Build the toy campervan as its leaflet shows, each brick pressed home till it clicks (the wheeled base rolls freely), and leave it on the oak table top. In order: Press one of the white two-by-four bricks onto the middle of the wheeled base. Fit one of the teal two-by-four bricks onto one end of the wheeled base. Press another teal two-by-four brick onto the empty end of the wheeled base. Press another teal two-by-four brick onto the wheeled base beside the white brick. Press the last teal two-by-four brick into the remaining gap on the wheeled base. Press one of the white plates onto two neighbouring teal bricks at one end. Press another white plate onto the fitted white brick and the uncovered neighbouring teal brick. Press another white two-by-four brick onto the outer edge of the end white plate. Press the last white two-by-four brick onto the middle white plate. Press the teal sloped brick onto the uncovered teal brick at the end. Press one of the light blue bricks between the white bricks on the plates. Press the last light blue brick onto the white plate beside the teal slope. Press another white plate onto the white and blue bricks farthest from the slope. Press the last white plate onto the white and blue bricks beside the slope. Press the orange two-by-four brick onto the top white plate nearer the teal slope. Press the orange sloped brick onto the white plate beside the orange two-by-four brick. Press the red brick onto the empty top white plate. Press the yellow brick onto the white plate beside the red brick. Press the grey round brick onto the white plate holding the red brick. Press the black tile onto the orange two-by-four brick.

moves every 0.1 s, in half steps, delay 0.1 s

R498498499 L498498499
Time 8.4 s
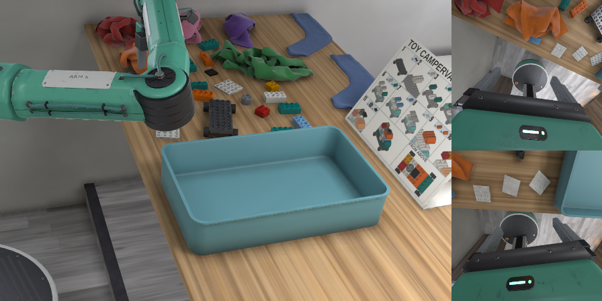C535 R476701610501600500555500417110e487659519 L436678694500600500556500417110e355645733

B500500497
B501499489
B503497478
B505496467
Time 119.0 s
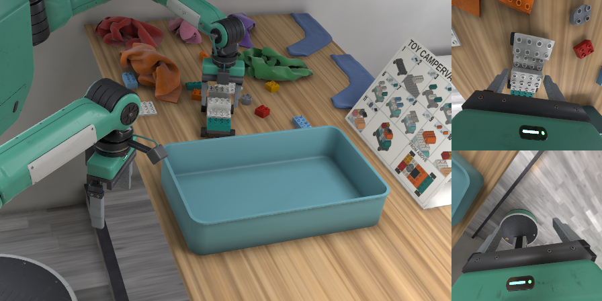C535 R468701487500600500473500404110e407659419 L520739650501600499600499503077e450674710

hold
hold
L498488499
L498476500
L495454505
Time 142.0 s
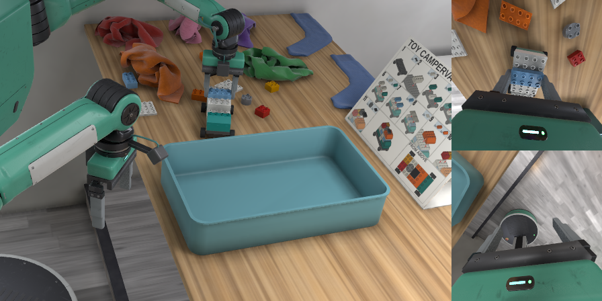C535 R468701487500600500473500404110e407660419 L519737656500600500600500502063e446674712

L498506500
L496502499
L494500499
L492500500
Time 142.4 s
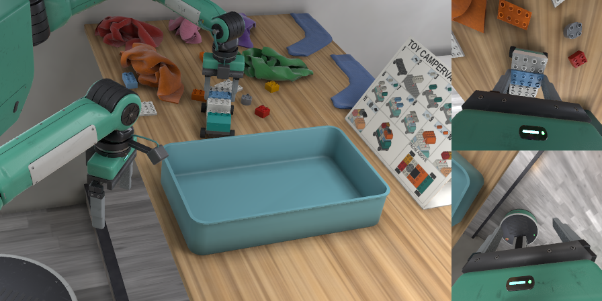C535 R469701487500600500473500404110e407660419 L519739656500600500600500502063e446674712

L494502499
L496508499
L498518500
L499524502
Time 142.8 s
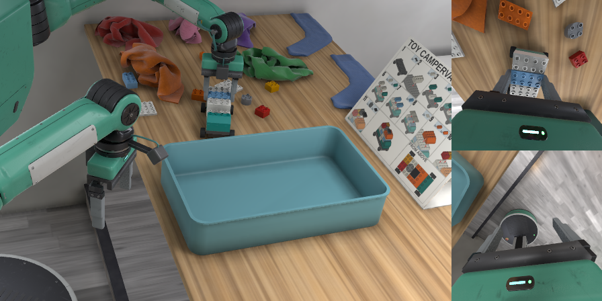C535 R468701487500600500473500404110e407660419 L519739656501600500600499502063e446674713

L497530505
hold
hold
L497526503
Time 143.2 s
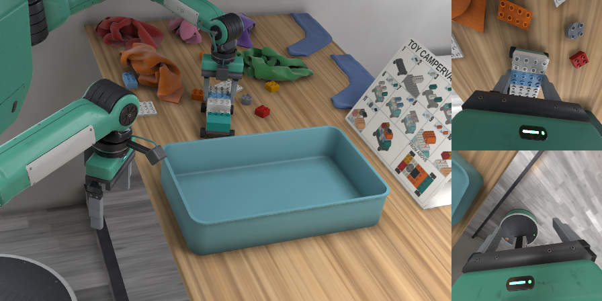C535 R468701487501600500473500404110e407660419 L519740656501600500600499502063e446675712

hold
hold
hold
L497512503
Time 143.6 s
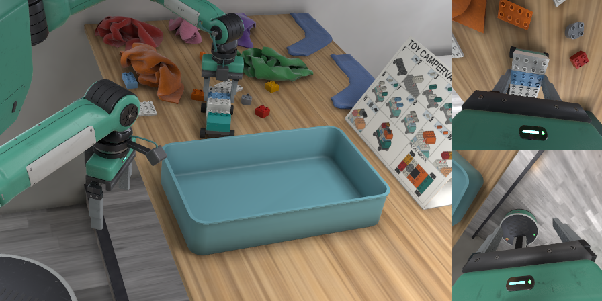C535 R468701487500600500473500404110e407660419 L519740656501600501600499502063e446675712

L497500503500500500514
L497498503
L498496500
hold
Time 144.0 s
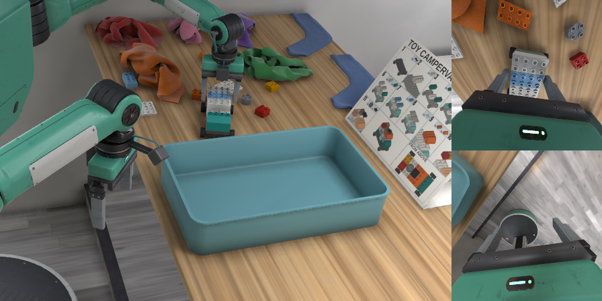C535 R469701487500600500473500404110e407660419 L519740657500600501600500502077e446675713

hold
hold
hold
L498490500
L496478499
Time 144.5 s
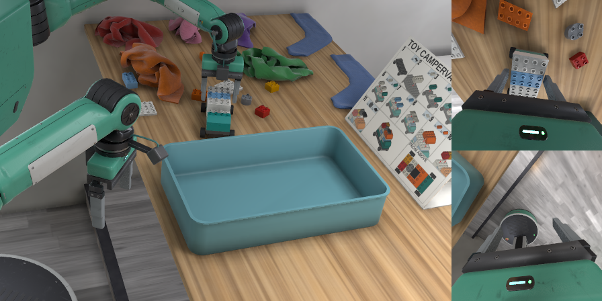C535 R469701487500600500473500404110e407660419 L519740657501600500600499502077e446675713

L494456499500498500500
L490438502498494500503
L476438512498482500500
L456454523498466500500
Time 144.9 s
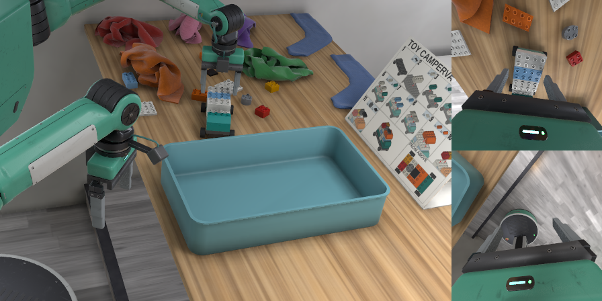C535 R469701487500600500473500404110e407660419 L518732657500600500600500504080e444674713

L435474536496448499500
L419490546494436499500
L407496551493428498500
L407498549495426497500
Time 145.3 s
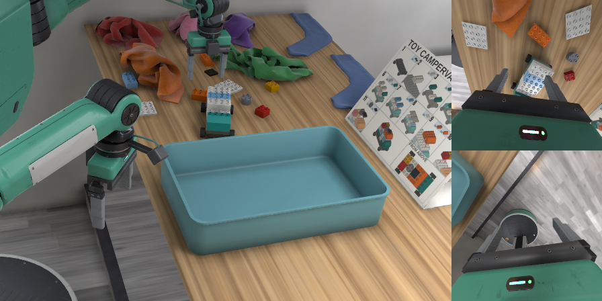C535 R468701487500600500473500404110e407660419 L504726665502600496590500543080e424677722

Re502500501 L406498552495424497500e385534526
L409498551495426497500e383540518
L409500551495426495500e381540508
L408500553497426497500e381536500
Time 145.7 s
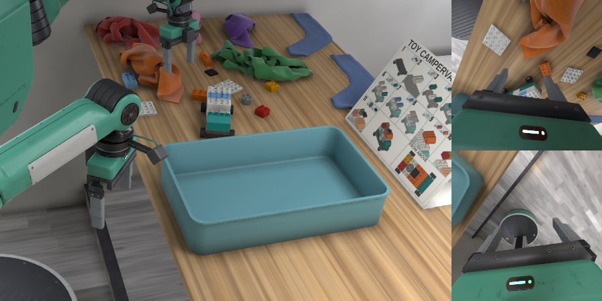C535 R469701487500600500473500404110e407659419 L485725676508600495554500584080e398685726

L406498554499424496500
L410496553499426494500
L410498553499428494500e381530475
L416500551501432496500e392532471
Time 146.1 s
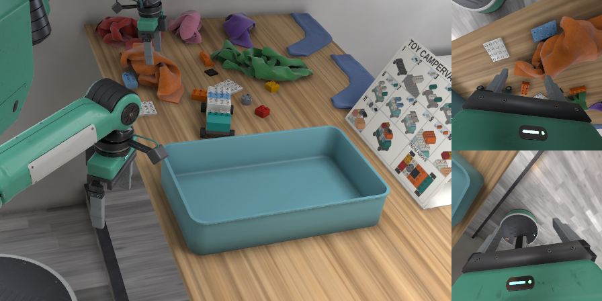C535 R468701487500600500473500404110e407659419 L466725688514599499503500600080e372692723

L429502540501444496500
L449506529501458498500
L471520517502476500500
L489536507e482506492
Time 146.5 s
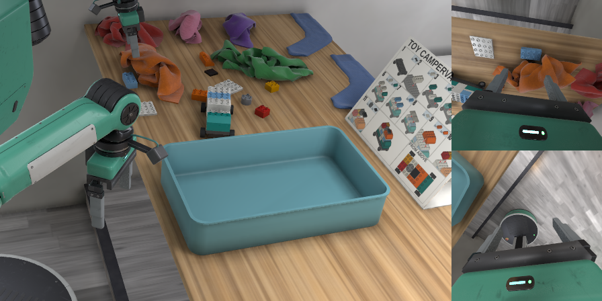C535 R468701487500600500473500404110e407659419 L453726695516599505468500595080e359695718

L496556501e486510493
L498566500500500500500e486512493
L496566499
L498556499
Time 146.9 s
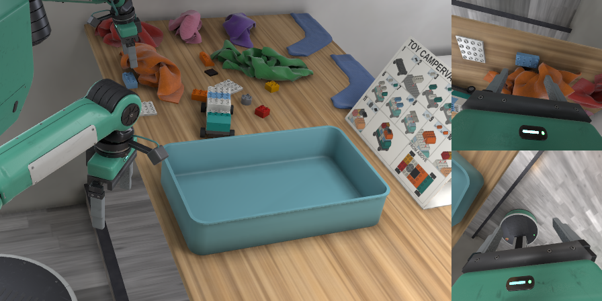C535 R469701487500600500473500404110e407660419 L452737696516599506464500593080e355697716

L498536499
L498518499
hold
hold
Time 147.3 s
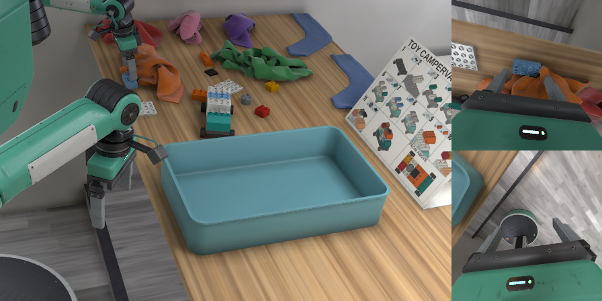C535 R469701487500600500473500404110e407659419 L452746696516599507464499593080e354696716

hold
hold
hold
hold
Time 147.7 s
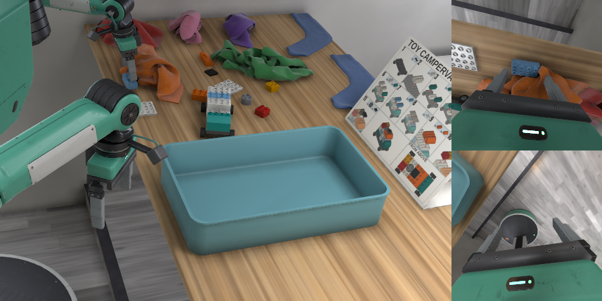C535 R469701487500600500473500404110e407659419 L452746696516599507464500593080e354696716

L500492500
L500482500e502504501
L498458499e502506501
L498436499
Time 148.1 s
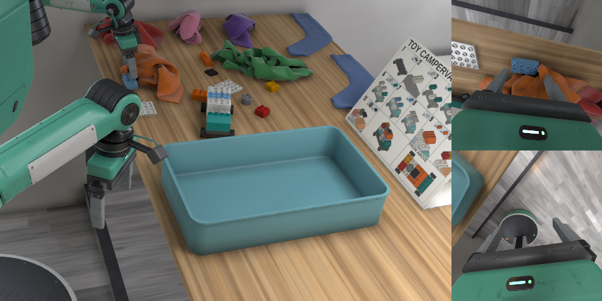C535 R469701487500600500473500404110e407659419 L452742696516598506464500593080e354697716

L498424499
L498424500499500502500
L498444499496500509500e529472518
L498468499494498516500e532456521
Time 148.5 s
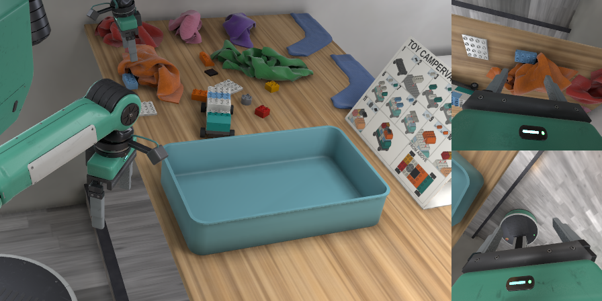C535 R468701487500600500473500404110e407659419 L452728696515599506464500593080e356695717

L497490497493498520500e538456520
L497502497493498522500e535454518
L497522497494498516500e519460512
L498540499e507472504
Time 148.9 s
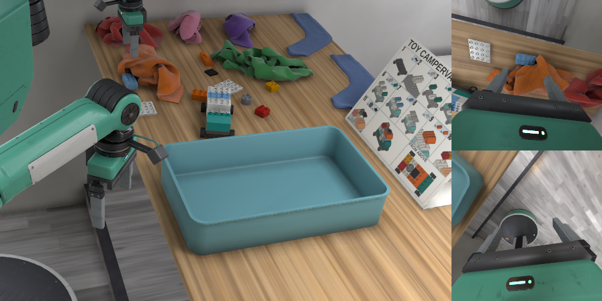C535 R469701487500600500473500404110e407659419 L452727695501600501463500593080e363686721

L496558499e494492499
L496566499
L498562500
L498554500
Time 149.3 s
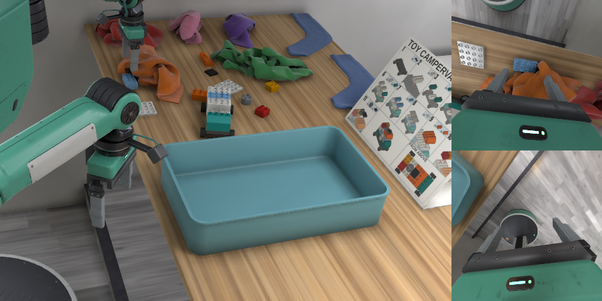C535 R468701487500600500473500404110e407659419 L451741696499600500463500593080e363682722

L500534498
L498516499
L498504499e500510500
Le498510500
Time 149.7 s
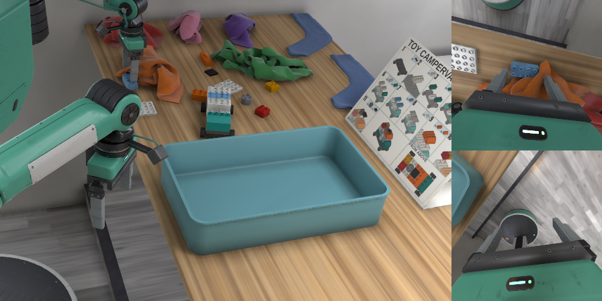C535 R469701487500600500473500404110e407659419 L452746696499600500463500593080e364682722

hold
hold
L499496496
L499492494500498500500
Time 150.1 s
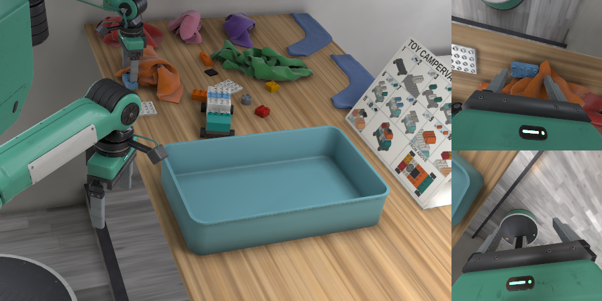C535 R469701487500600500473500404110e407660419 L452746695500600500463500593080e364683722

L499486494
L499482496
L498484499
L498490500
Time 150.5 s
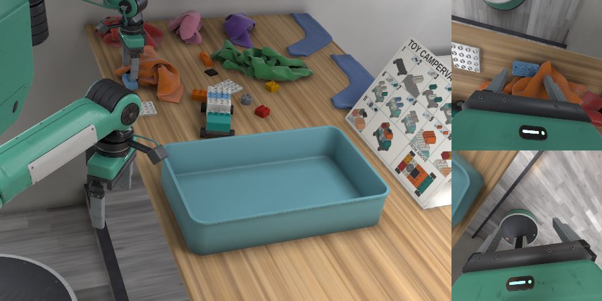C535 R469701487500600500473500404110e407660419 L452744695500600500462500593080e364683722

L498504500
L498514499
L498516499
L498510500
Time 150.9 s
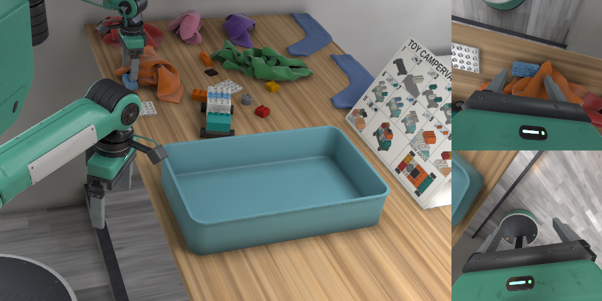C535 R469701487500600500473500404110e407660419 L452746695499600500462500593080e364682722

hold
L498500499
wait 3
L500498498
hold
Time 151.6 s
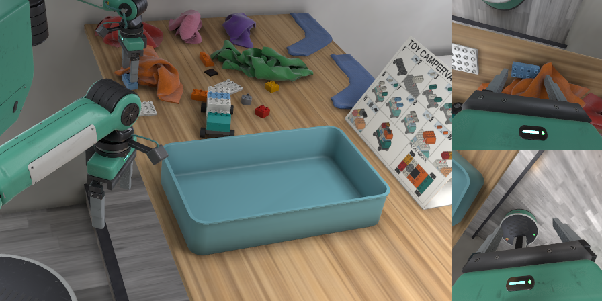C535 R469701487500600500473500404110e407660419 L452746695500600500462500593080e364682722

hold
L498498499
hold
L498496499
L495484497
L493472496
L482470492e480508495
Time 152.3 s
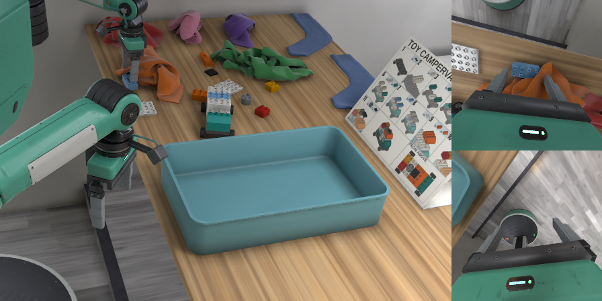C535 R469701487500600500473500404110e407660419 L452745694499600500462500593080e364682722

L468478487500500500495
L456492482
L450508479
L455526482
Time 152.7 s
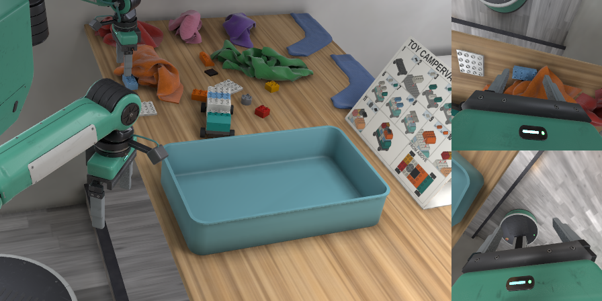C535 R468701487500600500473500404110e407659419 L445741691500600500462500593075e356682719

L464540486e468504487
L480544493e484508494
L493540496
L498530499
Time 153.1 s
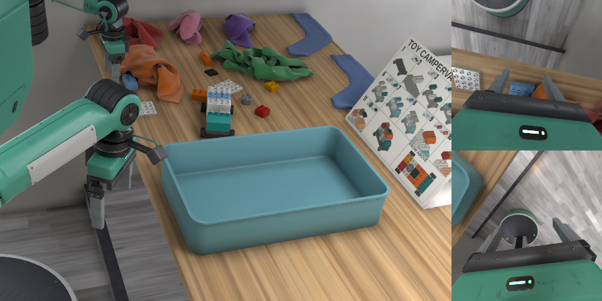C535 R468701487500600500473500404110e407659419 L439749689500600500462500593075e352683717

L500518500
L498508500
hold
hold
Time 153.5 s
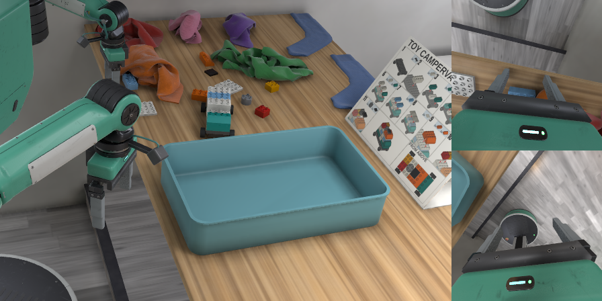C535 R469701487500600500473500404110e407659419 L439754689499600500462500593075e352683717

hold
L513498503
L528500506
L538500511e539508517
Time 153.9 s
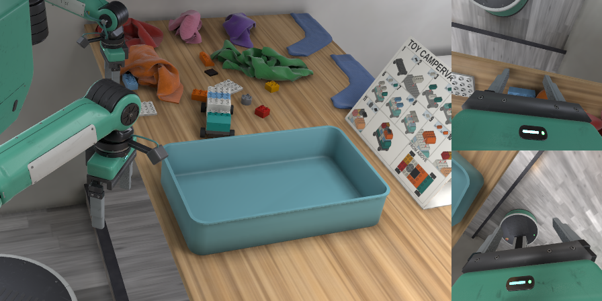C535 R468701487500600500473500404110e407659419 L440753689500600500462500593075e353683718

L536500514e536512514
L534498514
L530496511
L523498511
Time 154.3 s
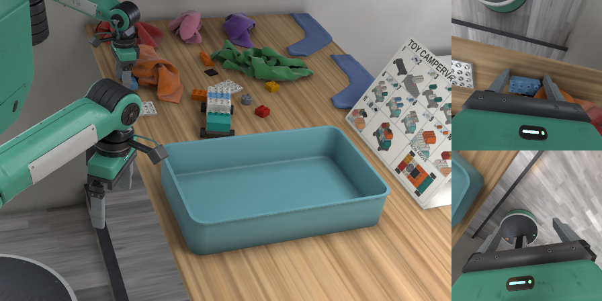C535 R469701487500600500473500404110e407659419 L448754692499600500462500593075e361684721

L518498506
L509498504
hold
hold
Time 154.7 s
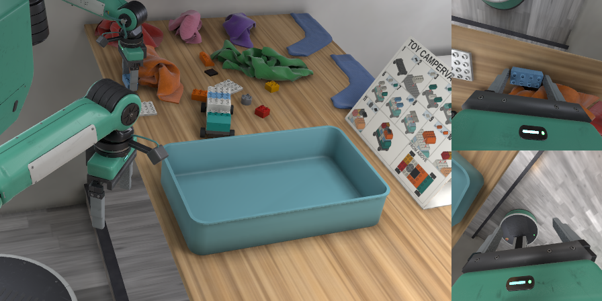C535 R469701487500600500473500404110e407659419 L452754694499600500462500593075e365684722

L498498499500500500460
L500498498500500500460
L500498498502500500460
L498498499501500498490
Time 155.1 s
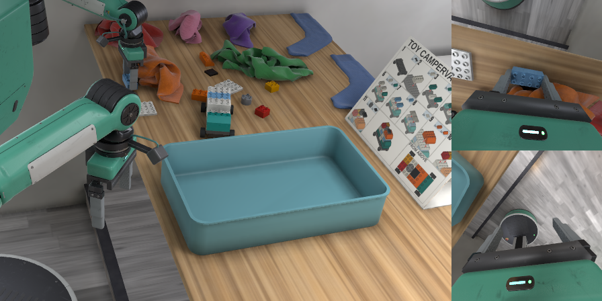C535 R468701487500600500473500404110e407659419 L452754694499600500462500593063e366684722

L498498500500500498490
L498498500500500500490
hold
hold
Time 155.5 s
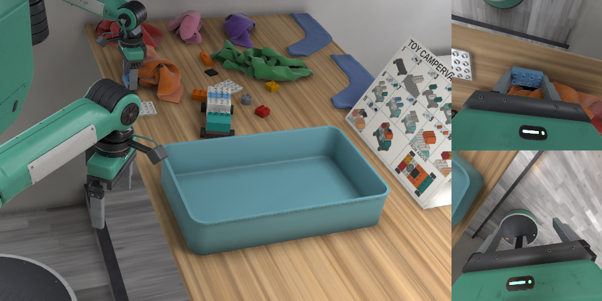C535 R468701487500600500473500404110e407659419 L452754694500600500462500592063e365684722

hold
hold
L488496495
L479492491
L469484483
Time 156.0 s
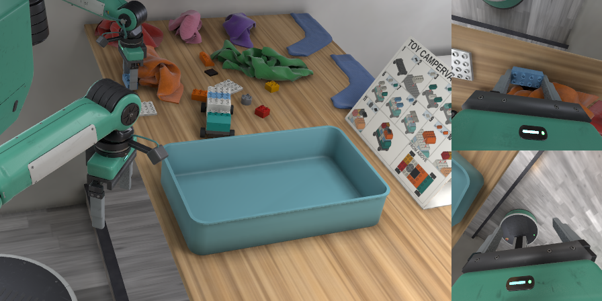C535 R469701487500600500473500404110e407659419 L451753693500600500462500593063e364684722

L466474477e473500490
L473460472e480504493
L485444471e493504498
L493424481498502500500e504498499
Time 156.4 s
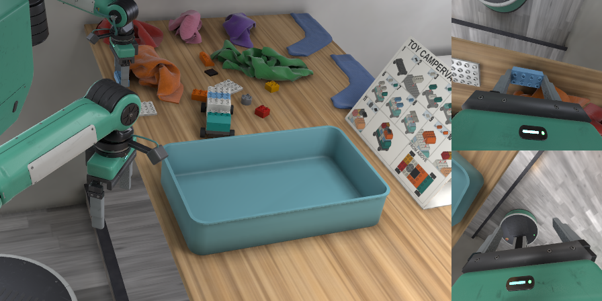C535 R468701487500600500473500404110e407660419 L446749689500600500462500592063e359684720

L502410489498506500500e511498503
L517408486500516500500e536496514
L537422475500530500500e569496522
L564450460500548502500e612492530
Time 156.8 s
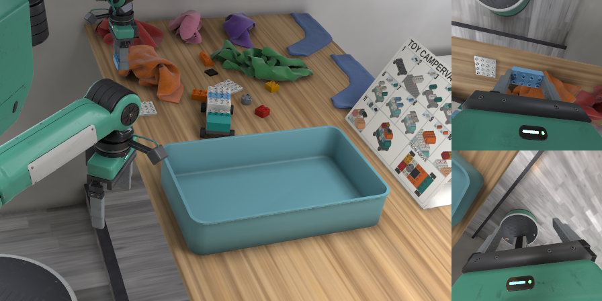C535 R468701487500600500473500404110e407660419 L448729685501600500469500595063e365684722

L588474446500564500500e639482530
L597492435500574500500e650484523
L601494432500578498500e652484508
L599496433500576498500e647484497
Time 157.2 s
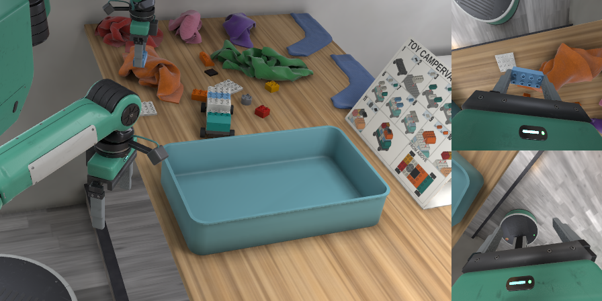C535 R469701487500600500473500404110e407660419 L466725674499600500516500599063e396680727

L599496435500576498500
L599498433500578498500
L603498432500578498500
L601498432500578498500
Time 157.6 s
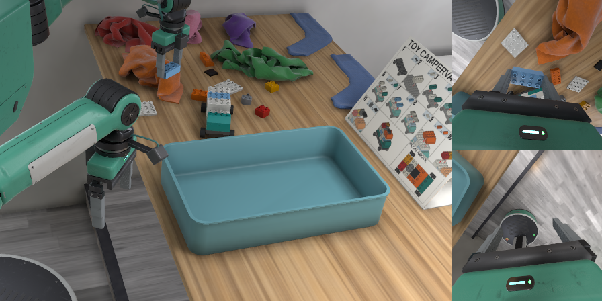C535 R469701487500600500473500404110e407659419 L485725662499600500561500579063e418677724

L601498434500578498500
L597502435500574498500
L594508438500570498500e599490443
L577524451500558498500e575494453
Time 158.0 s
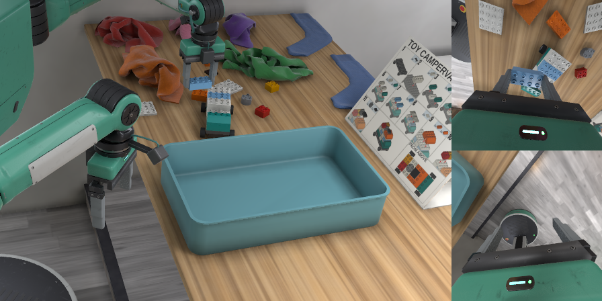C535 R469701487500600500473500404110e407659419 L509725646499600500596501529063e448675711

L554534466500542498500e551500465
L527532483500522498500
L509520494500508498500
L500508500
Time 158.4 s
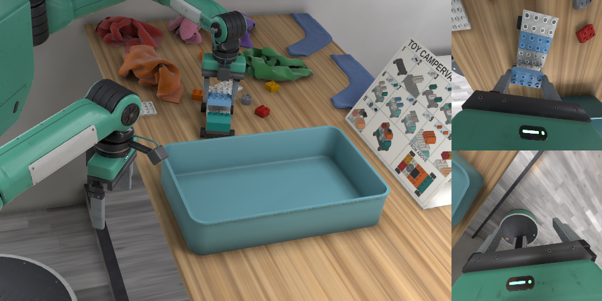C535 R469701487500600500473500404110e407659419 L519732640499600501600501503063e455675706

hold
hold
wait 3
L500500500
L500504500500498500500
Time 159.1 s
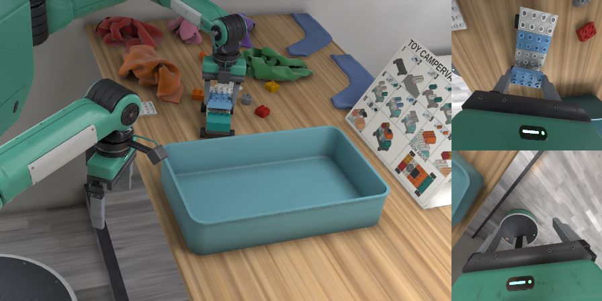C535 R469701487500600500473500404110e407659419 L519732640500600500600500503063e455675706

L500508500
L498508500
L496508501
L497506503
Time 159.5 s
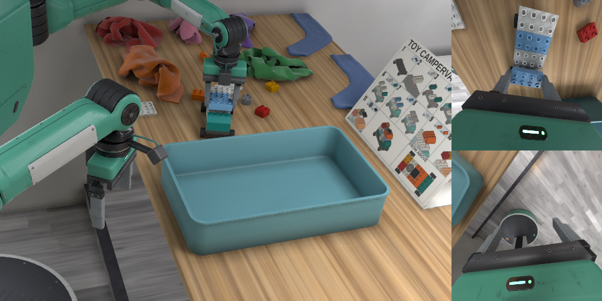C535 R469701487500600500473500404110e407659419 L520734640500600500600500503063e456676706

L497504503
L499502502
L499502502
L497504505
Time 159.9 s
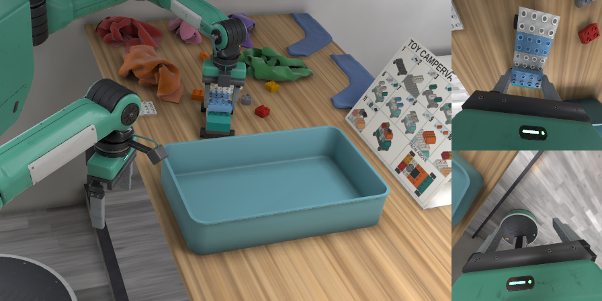C535 R469701487500600500473500404110e407659419 L520736641500600500600500503063e455676706

L497506505
L497506505
hold
hold
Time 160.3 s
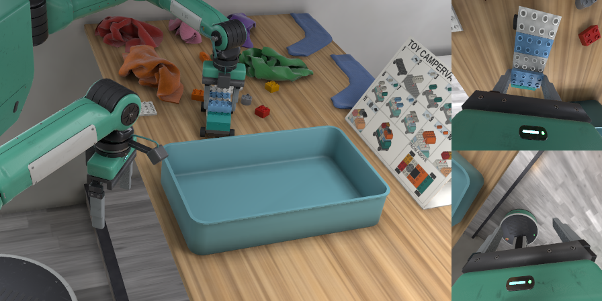C535 R469701487500600500473500404110e407659419 L520737642500600500600500503063e455677707

hold
hold
L500500498
L500504498500498500500
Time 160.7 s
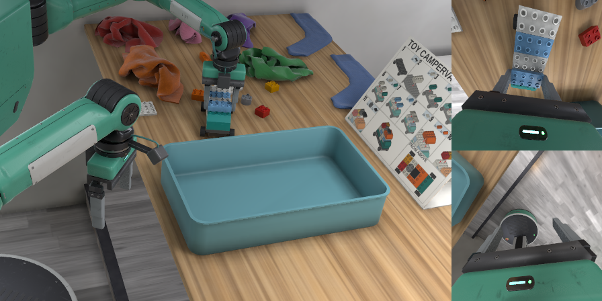C535 R469701487500600500473500404110e407659419 L520737642500600500600500503063e455677707

L498506499
L498504500
L496502501
L494500499
